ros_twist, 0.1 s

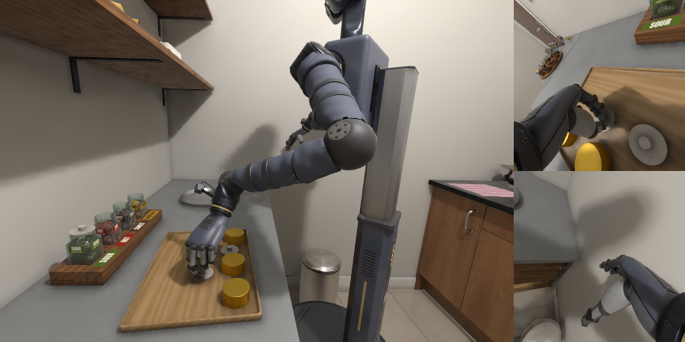R 442 -359 221, 0 0 -100, 100 0 0, 96, tips 15 -12 123, 21 106 124, 4 106 125, -13 107 122, -28 104 102. L 170 553 32, 0 0 -100, 15 -99 0, 7, tips 15 -34 124, 24 -54 125, 6 -58 126, -10 -40 65, -21 -39 59. Base. Camera -249 866 395, 61 -76 -22, -78 -63 2

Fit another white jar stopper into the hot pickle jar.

right_twist: {linear: {x: 0.000, y: 0.000, z: 0.000}, angular: {x: 0.00, y: 0.00, z: 0.00}}
right_gripper: {position: 0.096}
right_thumb: {thumb_x: 0.000, thumb_y: 0.000, thumb_z: 0.000}
right_index: {index_x: 0.000, index_y: 0.000, index_z: 0.000}
right_middle: {middle_x: 0.000, middle_y: 0.000, middle_z: 0.000}
right_ring: {ring_x: 0.000, ring_y: 0.000, ring_z: 0.000}
right_little: {little_x: 0.000, little_y: 0.000, little_z: 0.000}
left_twist: {linear: {x: 0.011, y: 0.004, z: 0.052}, angular: {x: 0.00, y: 0.00, z: 0.00}}
left_gripper: {position: 0.000}
left_thumb: {thumb_x: 0.000, thumb_y: 0.000, thumb_z: 0.000}
left_index: {index_x: -0.006, index_y: 0.014, index_z: -0.004}
left_middle: {middle_x: 0.001, middle_y: 0.009, middle_z: 0.000}
left_ring: {ring_x: 0.000, ring_y: 0.000, ring_z: -0.016}
left_little: {little_x: 0.000, little_y: 0.000, little_z: 0.000}
cmd_vel: {linear: {x: 0.000, y: 0.000}, angular: {z: 0.00}}
